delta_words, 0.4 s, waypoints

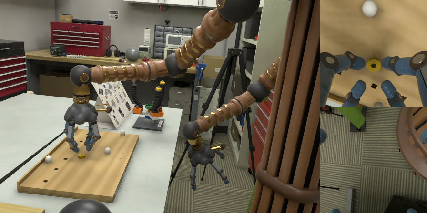R 289 691 1278, 43 85 30, -66 52 -54, 195, tips 0 -110 179, 109 0 179, 0 109 179, -109 0 179. L -281 494 1065, 0 100 0, 92 0 -38, 45, tips 0 33 179, 33 0 178, 0 -32 179, -32 1 179. Base. Camera 1311, 2 28 96, 100 -7 0

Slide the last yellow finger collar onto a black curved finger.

R right 0i500500500m500500500r500500500 L down 38 near 1 open 1t500499500i500500500m500501500r500500500 B500500500
